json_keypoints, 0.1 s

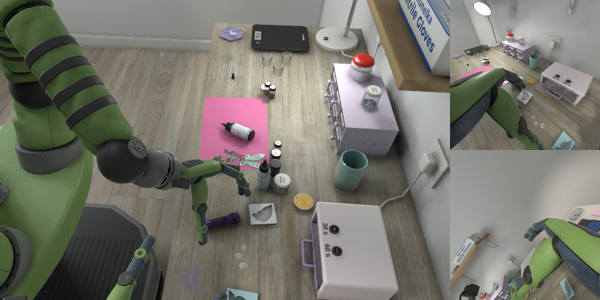R 529 -259 291, 57 82 -7, 82 -58 0, 118, tips 15 -28 141, 23 110 144, 6 110 144. L 575 -85 162, 39 -24 -89, -51 -86 1, 118, tips 15 28 141, 23 -110 144, 7 -110 144. Camera 610 -459 790, -6 65 -76, 100 8 0
{"right": {"points": [459.9, -357.2, 299.2, 472.3, -219.5, 291.0, 585.3, -299.0, 291.4], "thumb": [15.1, -27.7, 140.8], "index": [23.2, 110.2, 143.8], "middle": [6.2, 110.4, 143.8]}, "left": {"points": [527.6, -55.4, 268.4, 539.5, -144.2, 162.9, 609.8, -25.3, 161.2], "thumb": [14.8, 28.0, 140.7], "index": [23.5, -110.1, 144.3], "middle": [6.6, -110.5, 144.3]}}

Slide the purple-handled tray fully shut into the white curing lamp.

{"done": true}
